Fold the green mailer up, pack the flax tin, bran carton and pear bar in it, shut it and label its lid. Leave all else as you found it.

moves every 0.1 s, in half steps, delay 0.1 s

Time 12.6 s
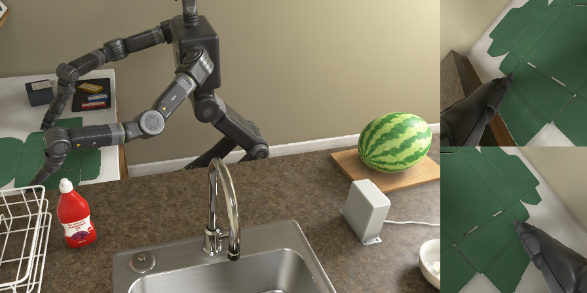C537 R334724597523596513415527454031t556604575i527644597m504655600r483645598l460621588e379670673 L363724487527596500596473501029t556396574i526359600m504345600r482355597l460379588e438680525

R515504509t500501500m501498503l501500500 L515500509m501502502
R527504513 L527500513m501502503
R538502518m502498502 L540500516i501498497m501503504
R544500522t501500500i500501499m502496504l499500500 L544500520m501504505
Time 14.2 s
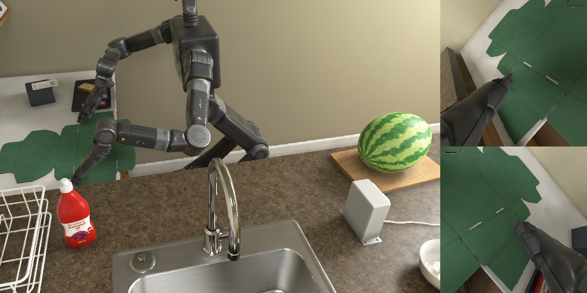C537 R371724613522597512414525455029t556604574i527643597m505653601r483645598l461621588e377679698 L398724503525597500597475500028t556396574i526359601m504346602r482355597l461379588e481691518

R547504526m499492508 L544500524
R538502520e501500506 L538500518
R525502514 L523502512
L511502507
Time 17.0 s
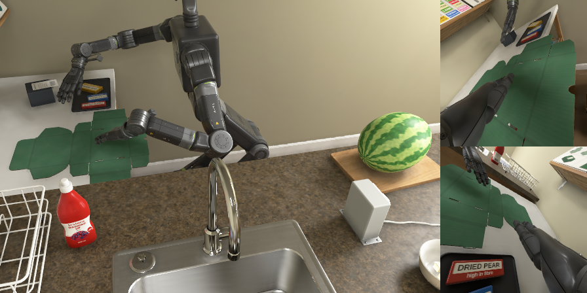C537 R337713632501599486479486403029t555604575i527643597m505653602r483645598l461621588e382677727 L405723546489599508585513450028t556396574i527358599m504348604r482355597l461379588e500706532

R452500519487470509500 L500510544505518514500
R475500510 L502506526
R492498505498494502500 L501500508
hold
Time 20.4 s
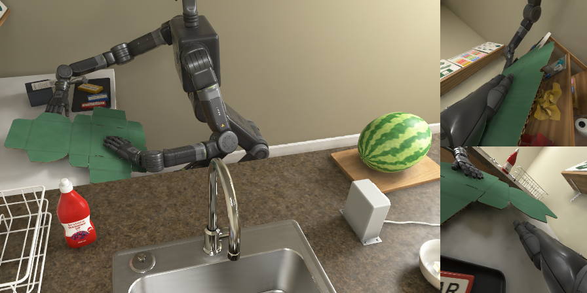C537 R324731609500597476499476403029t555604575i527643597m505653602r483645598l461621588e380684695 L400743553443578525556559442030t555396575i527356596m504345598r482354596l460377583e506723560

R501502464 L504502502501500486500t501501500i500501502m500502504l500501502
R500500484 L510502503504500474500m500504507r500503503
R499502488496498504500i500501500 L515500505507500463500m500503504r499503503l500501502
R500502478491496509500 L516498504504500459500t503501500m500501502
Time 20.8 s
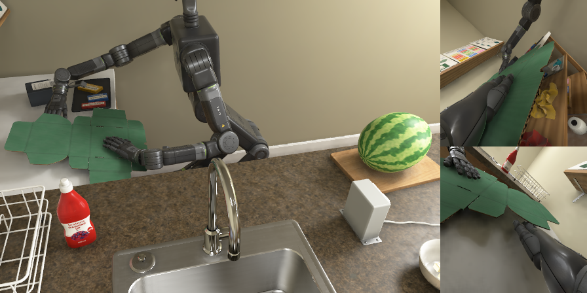C537 R325732602500597476499476403029t555604575i527643597m505653602r483645598l461621588e380683687 L402743553451583526562555444030t554396574i527356596m504345600r483354596l460376584e507722558

R501506468489496511500 L516496498494500460500t503501500
R503506466489496511500 L516494494485500465500t503501500m501502503r499504504l501502502
R503506466489496511500i501501499 L516494494479500468500t499499500m501502503r500504505
R503504468489496511500 L514494497479500470500m501502503l501502502
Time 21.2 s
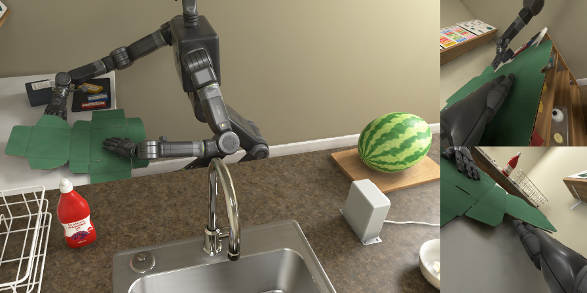C537 R325733596494595469504469405030t555604575i526644597m505653602r483645598l461621588e381685683 L405741552469592523573538443033t558397575i526355595m503344599r482353595l460377585e507717549

R501504468489496513500m500499502 L510500499486500477500m502503504r500505506
R501498470489494513500i500499501 Lm502504505r500506507l500501502
R500462480492488517500i500499500m500501500e494488499 Lt501500500i501504505m502505506
R503422492494478523500i500501499m500501499e482474520 L504512502495502490500i501505506r500507508
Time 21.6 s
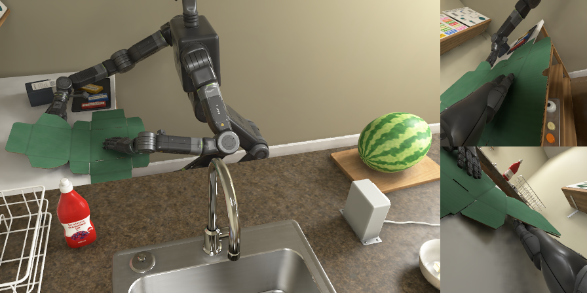C537 R324734589487592462510463408029t555604575i527643598m504652603r483645598l461621588e383687678 L406739552477596517576529441033t556396575i526354593m504342597r482352594l461378586e507713543

R524404504498470522500i500501498 Lt499500500m502506507r500508509l500501501
R549414511502466516500i500501498m500502497 Li500506507m502507508l499500500
R568434516511464505500t501501498m500503497 Li500505506m502508509r500509510l499500499
R574454519520468496500i500501500 Li500505506m501509510r500510511l499500500
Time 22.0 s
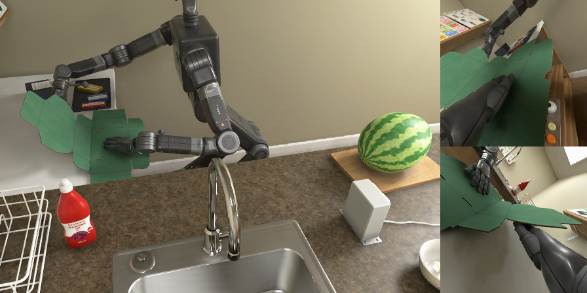C537 R330717590483589458533465412029t553603576i527643597m504652604r483645598l461621588e380683685 L406739552476596517575529441032t555396575i527355595m505343597r483353594l460377586e507713544

R572470519527474489500m500502497 Li500505506l500499498
R564476520531482485500t503500497i500499501 Lm501509509r499510510l500498498
R558482519535488483500t503500497i500499500m500499500 Lm501509509
R554484517536492482500t504500498m500499501e489458487 Li499504505
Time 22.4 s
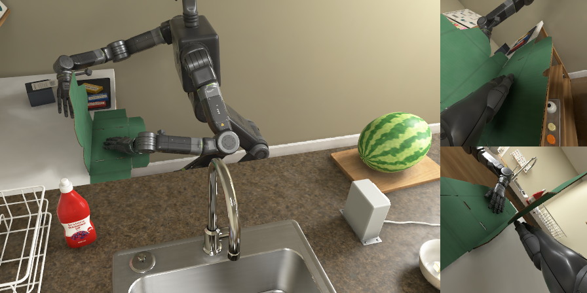C537 R344712594495596474545479413029t553605575i527643597m504654601r483645598l461621588e378678688 L406739552476596517575529441031t555396575i528356596m505345599r483355597l460377586e507713543

R550490517538498482500t503500498i500501500l500499500 Li499504504m501509509l500499498
R546492516536502482500t502500499
R542496514536506482500t503499500 Li499505505l500501500
R539498512535508483500l499504495 Li499506506m500511512l500501501
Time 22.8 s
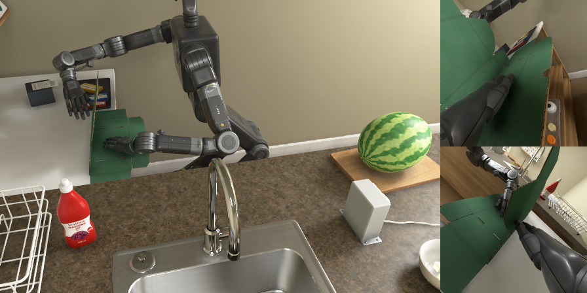C537 R354710598507600498544495410028t554605573i527644597m504653602r483645598l461619591e376671685 L406739552476596517575529440030t555396575i527356596m505346600r483355597l460376584e507713543

R537502513535512485500t504498500i500500499 Lm500512512
R535504511535512485500 Lm500510510r499508508
R533506507535514485500t503499500i500500499 Lm501510511
R533506505535514487500t504498500i500500501 Lm501510511
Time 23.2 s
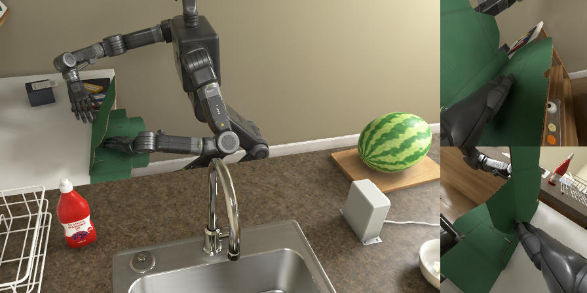C537 R362711601519596521538512408030t557604573i527644596m504653602r483645598l461620588e376668680 L406739552476596517575530440030t555396575i527357597m504346601r482356598l460377585e507713543

R535508505535516491500t502499501
R533506505536516495500t498500501
R520504504524510498500t496501501i500499501 Lr499507507
Ri500498502
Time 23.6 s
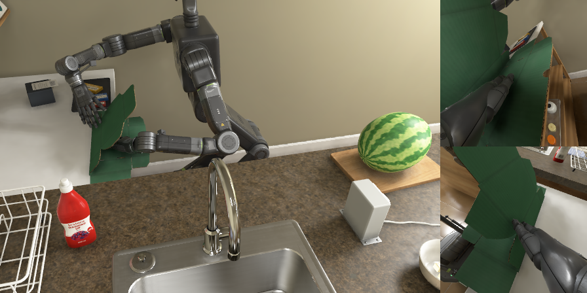C537 R369711602528588539529531409031t558603574i527645596m504653602r483645598l461621588e377666675 L406739552476596517575530440030t555396575i527357597m504346601r482356598l460377585e507713543

R500502502
Ri499499500 Lm501511512
Ri499499501 Li499506506
Ri499500499 L502510502m501511511r499506507
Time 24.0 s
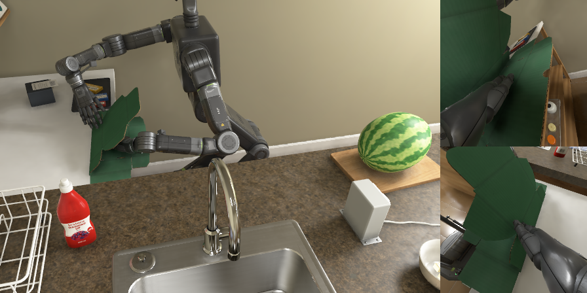C537 R369711602529587540528532410030t556604575i527643597m504653602r483645598l461621588e377665674 L406739552476596517575530440030t555396575i527357597m504346601r482356598l460377585e507713543

L499500506m501510510
L493490511i499506506
Ri500500498 L489482513i499503504m501510509r500506506
Ri500500498 L508482499
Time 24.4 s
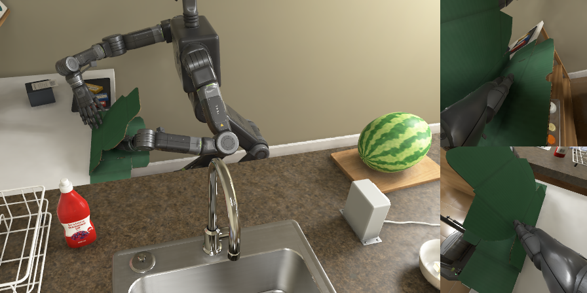C537 R369711602529587540528532410030t556604575i527643598m504653602r483645598l461621588e377665674 L405737553478596517575528441025t555396575i526361601m504350606r482360603l460377585e506713542

Ri500501497 L543486470i500498498m501507506
Ri499502496 L575490443i501496495m501506505r500496496
Ri499503495 L588488429i501496495m500502502r500495494
Ri499503494 L585486428i501497497r500495494
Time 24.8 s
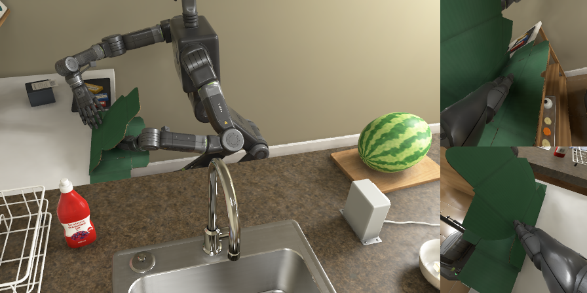C537 R369712602529587540528532410030t556604575i527644597m504653602r483645598l461621588e377665674 L414734546480597515576525440024t555396575i526359599m505356611r482360604l460377585e511710541

Ri500504493 L579482424m500498499r500496495
Ri500503493 L573480423m499492492
Ri501504492 L573478419m499491491
Ri501504492 L570478417
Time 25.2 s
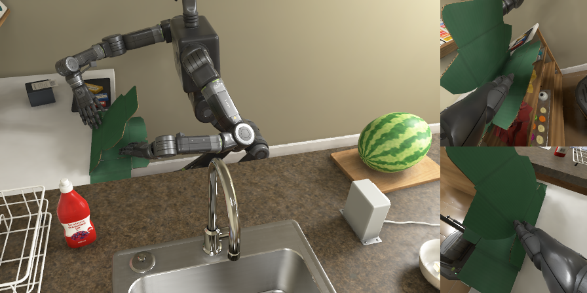C537 R369712602529587540528533410032t556604575i526647592m504654601r483645598l461621588e377665674 L430731530481597515576525440027t555396575i527357597m505351607r482356598l460377585e520705542

Ri501501499 L566476415498500500500
R508500503503498506500i500497505 L562472412
R520502504506498518500i500496507 L558470412
R529504505507498527500e492480519 L545476429
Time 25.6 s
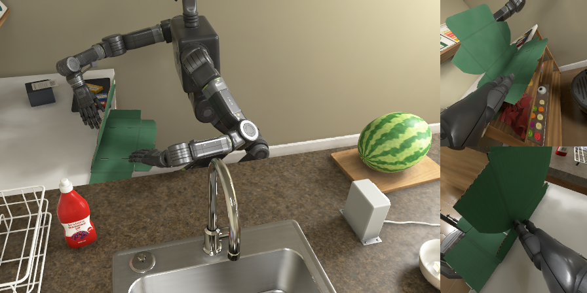C537 R370712602526587541528534410032t556604575i527647591m504653602r483645598l461621588e377665675 L443727513480597515576525440029t555396575i527357597m504347602r482356597l460377585e523700540

R529506507505496534500i500497505 L524486462
R523508508501492534500l500499500
R519512506499490532500
R517516506499490528500
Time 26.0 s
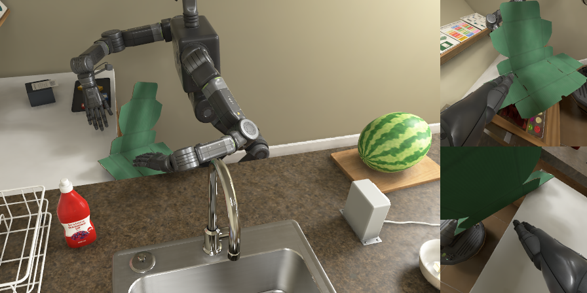C537 R374714603505589544522542412030t556604575i527644596m504653602r483645598l461620589e375662679 L447724506480597515576525440029t555396575i527357597m504347602r482356597l460377585e523697537

R519520506498490522500l499504495
R517518506500492516500
hold
hold
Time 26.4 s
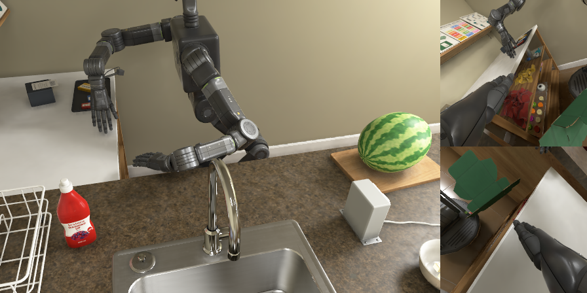C537 R377717604489589544521545413030t556604575i527644597m504653602r483645598l461620589e375661681 L447724506481597515576524440029t555396575i527357597m504347602r482356597l460377585e523697537

hold
hold
hold
hold
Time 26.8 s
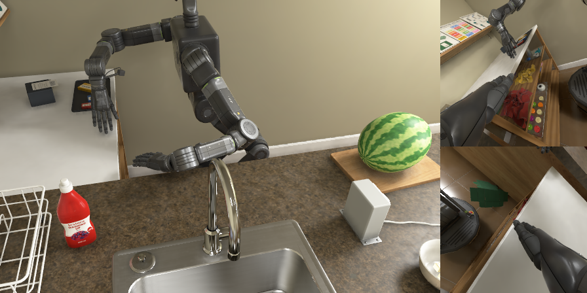C537 R377717604489589544521545413030t556604575i527644597m504653602r483645598l461620588e375661681 L447724506481597515576524440029t555396575i527357597m504347602r482356597l460377585e523697537

R498498502
hold
hold
hold
R498464502 L464470501
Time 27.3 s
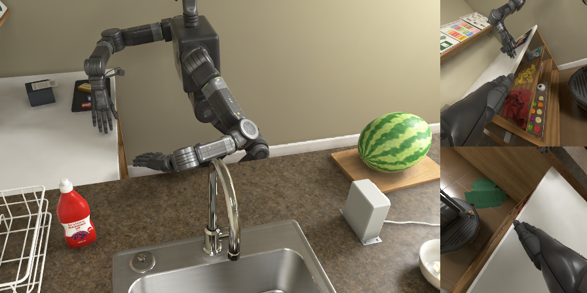C537 R377717604489589544521545413030t556604575i527644597m504653602r483645598l461621588e375661681 L447724506481597515576524440029t555396575i527357597m504347602r482356597l460377585e523697537

R496430502 L430444501
R489410507496506500500 L406426503
R479418516494514501500 L402430507500498500500
R472430525490522503500 L401434515500494500500
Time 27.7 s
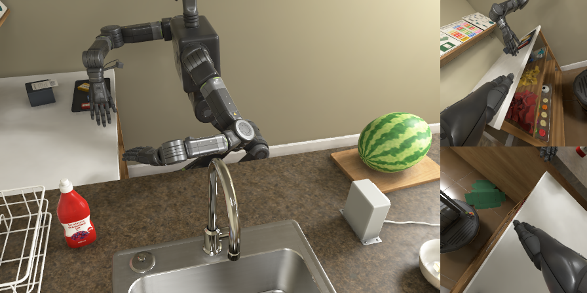C537 R376707604490589543520545413030t556604575i527644597m504653602r483645598l461621588e374656682 L436716506481597515576524440029t555396575i527357597m504347602r482356597l460377585e517694530

R467442529488526503500e492468543 L400440524500490498500
R463454532488528501500 L401446536500486498500e460458460
R461464532488528501500 L402454544500482498500e464454463
R459470532486530503500 L400458550500480500500e465450465
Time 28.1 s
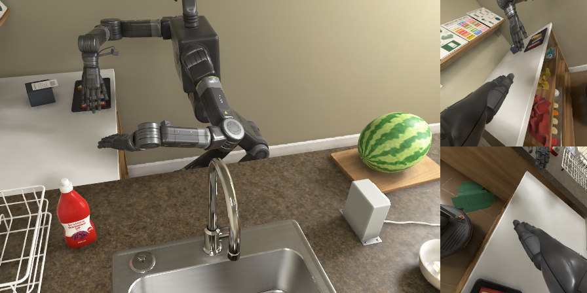C537 R370695609495592538505538408030t556604575i527644597m504653602r483645598l461621588e373650690 L417705510482597514580523444029t555396575i527357597m504347602r482356597l460377585e507686520

R461478532486530503500 L400462552498478500500e460440464
R463478532488528501500 L404464551498480500500e460420462
R467480529488526501500 L410466549498482500500
R472484525490522503500 L426472543500486500500e463348467
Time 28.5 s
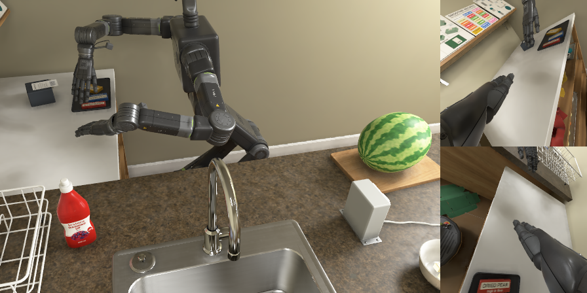C537 R363690615500595530485530406030t556604575i527644597m504653602r483645598l461621588e372649700 L397697519482598510587521456029t555396575i527357597m504347602r482356597l460377585e499673513

R480488520494516503500 L446476527500486502500
R485490515494512501500 L460482518500486502500
R487490513494512501500 L460486518500488502500
R485490513494512503500 L458486524500492500500
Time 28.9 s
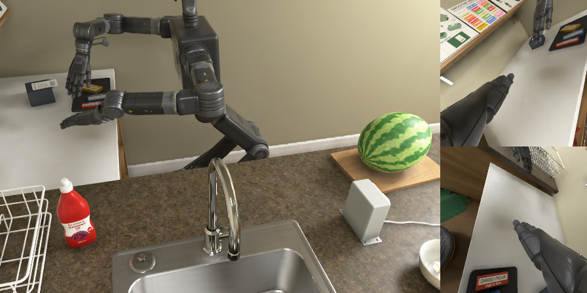C537 R358688618503597525473525407030t556604575i527644597m504653602r483645598l461621588e373649705 L385693525481598508591520464029t555396575i527357597m504347602r482356597l460377585e492642509

R478488520494516503500 L445478529498488500500
R470482527490522501500 L423470539498484498500e409396531
R465480533488528501500 L406464551498480498500e386388547
R461480536486530503500 L399462558500480498500e378394564
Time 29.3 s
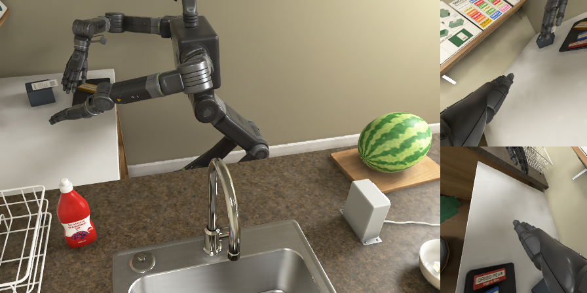C537 R354686621504598520463520409030t556604575i527644597m504653602r483645598l461621588e373649710 L374689530482598506594519472029t555396575i527357597m504347602r482356597l460377585e479623512

R463478534486530503500l500499500 L399460558500480500500e381408576
R463478532486530503500 L403462554498480500500e389428581
R474482523490522503500 L426470541498484500500e420454564
R487490513l499504495 L462484522e459480534
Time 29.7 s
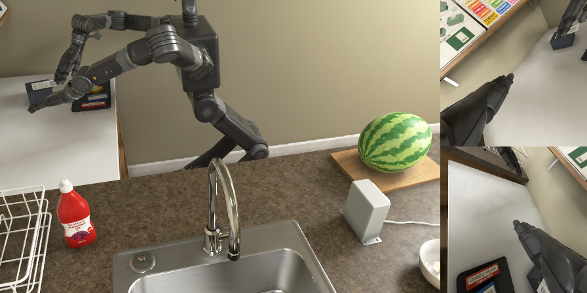C537 R346682627506599509444511418030t556604575i527644597m504653602r483645598l461619590e375649717 L354683540483599503597517484029t555396575i527357597m504347602r482356597l460377585e455605526

R500496504498502500500 L492494505500496502500e489496509
L504496498
R504498500500500500500
hold
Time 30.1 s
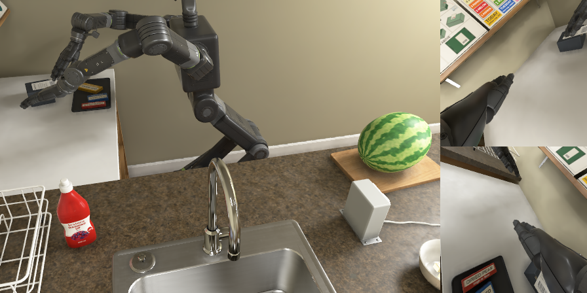C537 R344681629505600507441508420030t556604575i527644597m504653602r483645598l461620589e375649719 L349681543483598502598518489029t555396575i527357597m504347602r482356597l460377585e450602530

Lt501500500
Lt512509505i499505506m500503503r500500501
Lt523535522i497514514m500514512r502506507l501501502
Lt511565539i495529522m500528518r503515514l504506508
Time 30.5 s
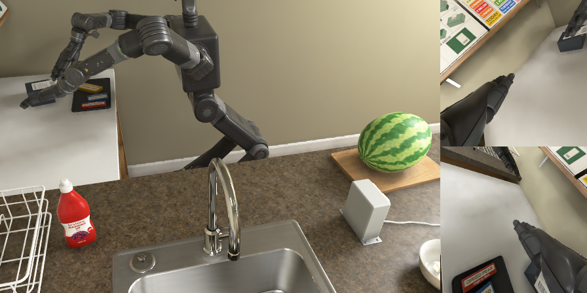C537 R344681629505600507440509420030t556604575i527644597m504653602r483645598l461620588e375649719 L349681543482598502598518488031t559398576i527358598m504348603r482355597l460377585e450602530

Lt475586544i495530519m500533515r504531520l508513513
Lt445580528m500526510r504529516l509514513
Lt452552510i499510505m500518505l506509507
Lt471524499i500505503m500510503r501509503l504506504
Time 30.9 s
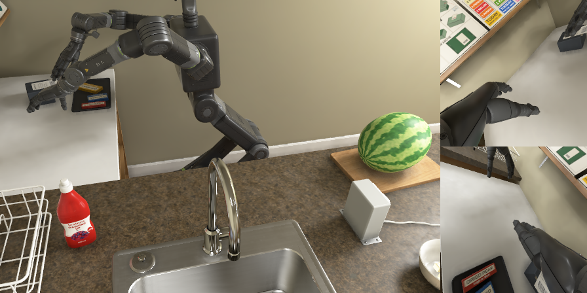C537 R344681629505600507441509420030t556604575i527644597m504653602r483645598l461620588e375649719 L349681543482598502598518488084t548486625i521390622m504383623r486384618l468390598e450602530

Lt490511497i500502501
Lt493505498
Ri500499500l500500499
Rt512491505i499494506m500497503
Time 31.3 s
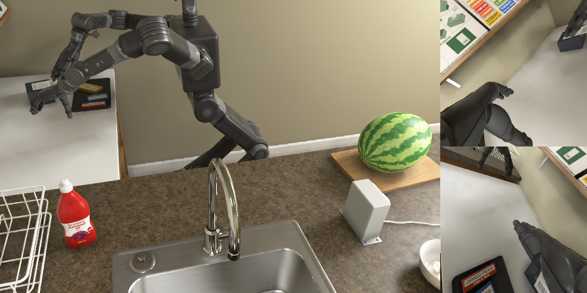C537 R344681629505600507441509420030t556604575i527644597m504653602r483645598l461621588e375649719 L349681543482598502598518488096t518511623i521397625m504393625r487393621l472396602e450602530

Rt523465522i497487513m500488511r501494506 Li500497499
Rt511435539i495473522m500474518r503481516l503498503
Rt475414544i496472519m500463518r504473519l507492507
Rt445419528m499471512r503476514l509490509
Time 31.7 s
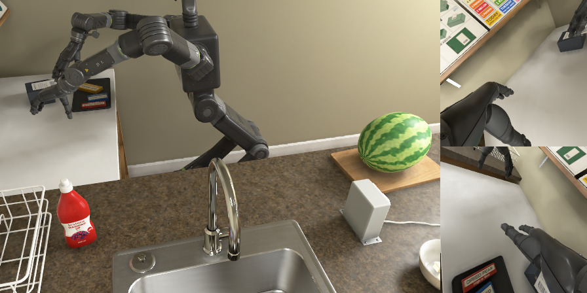C537 R344681629505600507441509420049t577571596i524630611m504640614r484637605l462618591e375649719 L349681543482598502598518489096t516512623i521396625m504393625r487393621l472396602e450602530

Rt451452511i499488506m499482505r502483508l506493506
Rt473473498m500491501r501489504
Rt488489497l502496503
Rt493494498l502496503
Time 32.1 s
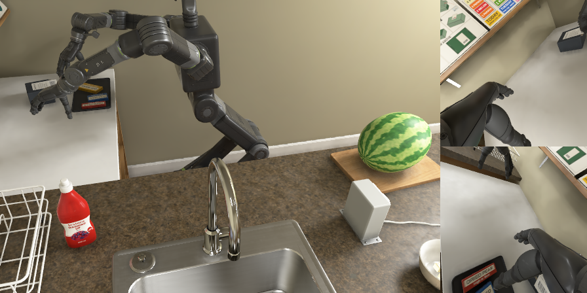C537 R344681629505600507441509420096t522494625i522607624m504608625r487610621l470608599e375649719 L349681543482598502598518488096t516512623i521396625m504393625r487393621l472396602e450602530

hold
B500500503
B499500509
B499501517
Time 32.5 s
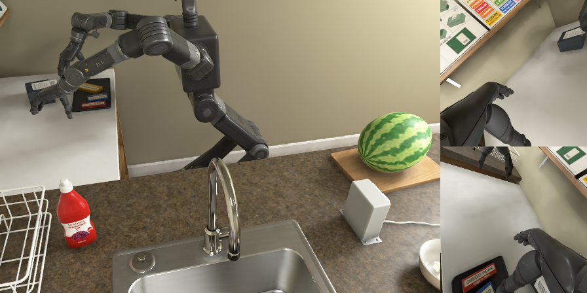C537 R344681628505600507441509420096t516488623i522606624m504606625r487607621l472604602e375649719 L349681542482598502598518489096t516512623i521396625m504393625r487393621l472396602e451602530

B499501523
B498501530
B497501536
B497502542
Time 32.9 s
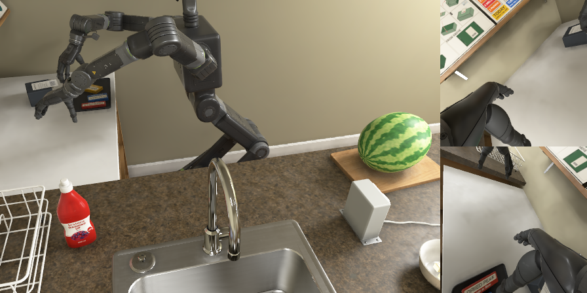C537 R346681620505600507446509416096t516488623i522606624m504606625r487607621l472604602e371649712 L357681534482598501598518495096t516512623i521396625m504393625r487393621l472396602e459602529

B497502548
B497502554
B497502560
B496502564
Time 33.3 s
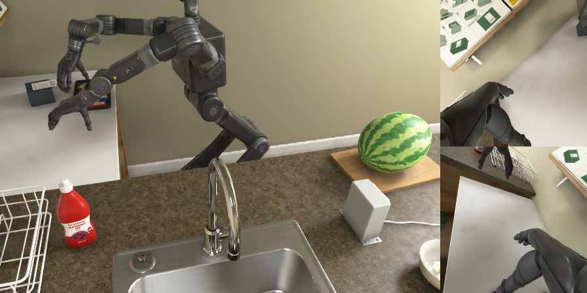C537 R352681601504600508459509409096t516488623i522606624m504606625r487607621l472604602e364649696 L376681518482598498598518509096t516512623i521396625m504393625r487393621l472396602e477602527

B496502567
B495503572
B495503575
B495503578
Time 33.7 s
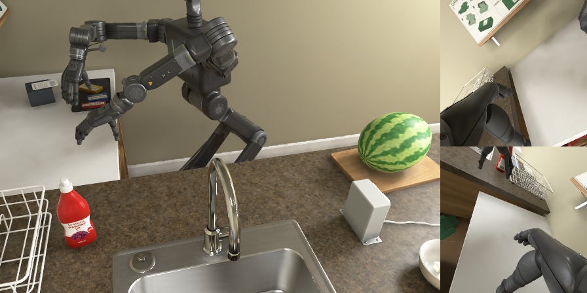C537 R366681577502600508478509403096t516488623i522606624m504606625r487607621l472604602e358649672 L405681501483598495594518529096t516512623i521396625m504393625r487393621l472396602e503602530

B495502580
B495502583
B495503583
B494503585
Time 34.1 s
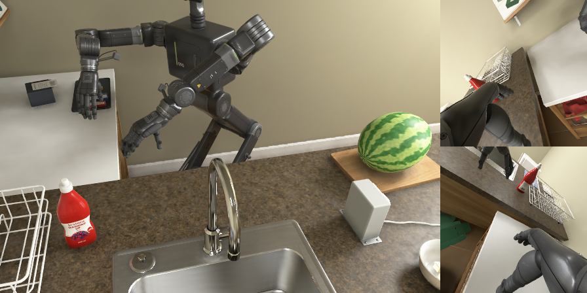C537 R388681553500600509502509400096t516488623i522606624m504606625r487607621l472604602e357649643 L444681488485598491584518551096t516512623i521396625m504393625r487393621l472396602e532602540

B494503585
B495503585
B495503583
B495503583
